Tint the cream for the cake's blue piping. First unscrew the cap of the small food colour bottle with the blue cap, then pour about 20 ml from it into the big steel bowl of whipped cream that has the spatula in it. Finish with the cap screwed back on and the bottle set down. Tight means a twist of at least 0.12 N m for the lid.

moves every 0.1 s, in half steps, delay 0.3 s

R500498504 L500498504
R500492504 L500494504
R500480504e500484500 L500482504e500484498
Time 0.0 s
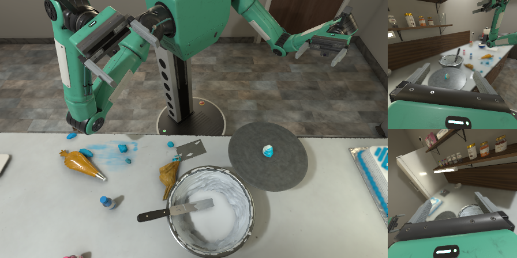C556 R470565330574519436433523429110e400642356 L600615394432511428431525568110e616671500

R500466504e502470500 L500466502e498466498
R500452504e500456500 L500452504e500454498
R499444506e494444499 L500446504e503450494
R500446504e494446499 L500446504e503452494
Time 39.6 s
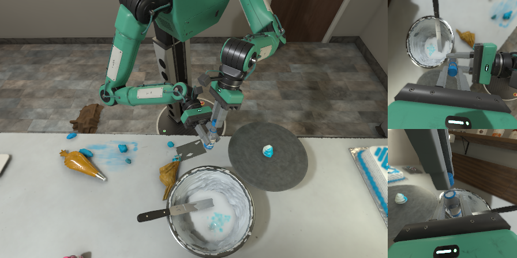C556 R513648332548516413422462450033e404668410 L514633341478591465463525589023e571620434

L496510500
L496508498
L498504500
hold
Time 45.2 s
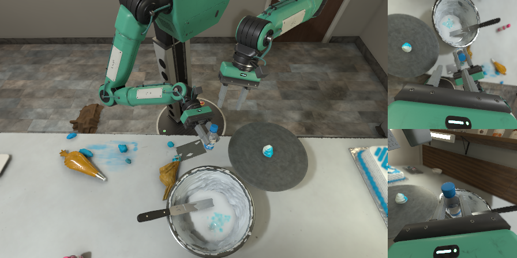C556 R513648332548516414422462450032e403668410 L524624350477591465403475498050e597585439

R421528468505520492500e481496550
R411532465505524490500e485500553
R407534464505526488500e487502549
R407534464507526491500e493502546
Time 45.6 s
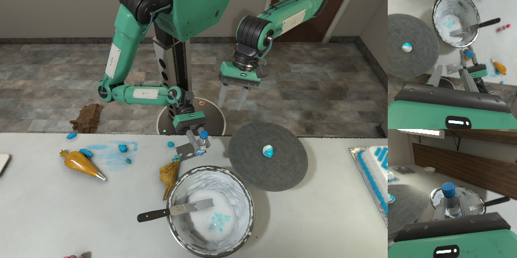C556 R502652327540516410416466457032e401668415 L524624350477591465403475498050e597585439

R407534462507526491500e498504540
R407534462505526488500e501504534
R407534464505526488500e503506528
R407534464507526491500e506506523
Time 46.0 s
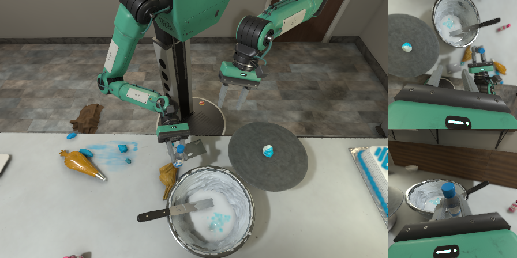C556 R482660319524518405408475472032e397667427 L524624350477591465403475498050e598585439

R407534464507526491500e508506517
R407534466505524490500e509506513
R407534466505524490500e509506507
R407534466505526490500e510506499
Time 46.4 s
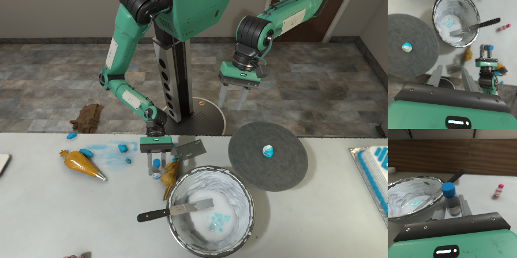C556 R462668311507522403402483489032e397668433 L524624350477591465403475498050e598585439

R409534465507526489500e513508491
R409534467507526489500
R411536469505526490500
R415538469505526492500
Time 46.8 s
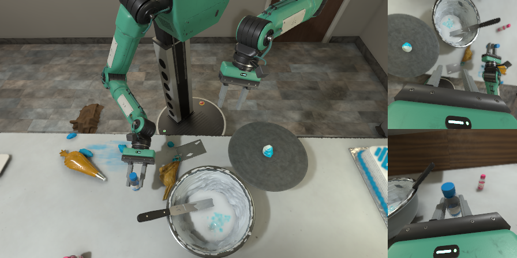C556 R442676303491526404401491507032e398669435 L524624350477591464403475498050e598585439

R426544474505526492500
R440552482505528494500
R459558490502528496500e566530489
R474554495500524498500e569530491
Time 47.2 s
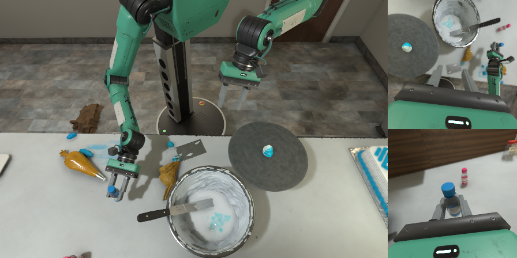C556 R423685295475531408403497525032e401670433 L524624350477591464403475498050e598585439

R488542501500516500500e551522493
R494530503500508500500e531512495
R498518504500504500500
R500508502
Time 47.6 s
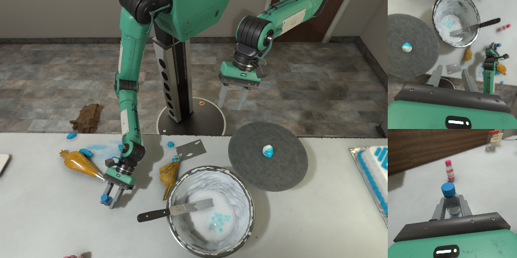C556 R414697292460533415409499542032e413676430 L524624350477591465403475498050e598585439

hold
hold
hold
R500500502500500500538
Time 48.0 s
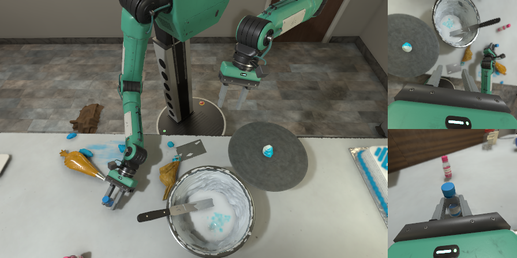C556 R414701293457533416411499545032e417677430 L524624350477591464403475498050e598585439

hold
hold
hold
R502494504
